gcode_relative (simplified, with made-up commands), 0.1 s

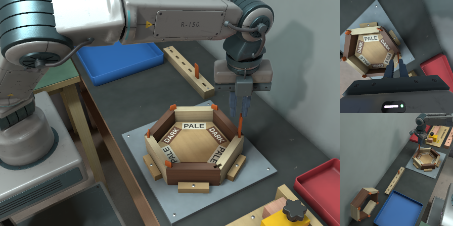R 502 -326 140, 0 0 -100, 83 -56 0, 14. Camera 117 -742 654, 34 65 -68, 86 -51 -7

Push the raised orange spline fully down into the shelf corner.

G91 G1 X-0.6 Y0.3 Z-6.7
